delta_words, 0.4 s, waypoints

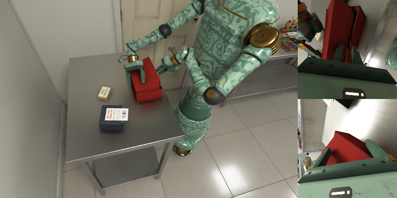R -29 720 728, 17 69 -71, -71 58 40, 109. L 107 701 808, -66 75 7, 74 63 25, 26. Base. Camera 809, 5 77 64, 100 -7 0

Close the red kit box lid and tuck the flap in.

R right 1 down 10 away 1 tipaway 1 tipleft 1 close 1 L right 3 up 1 away 1 tipaway 0 open 1 B500500500
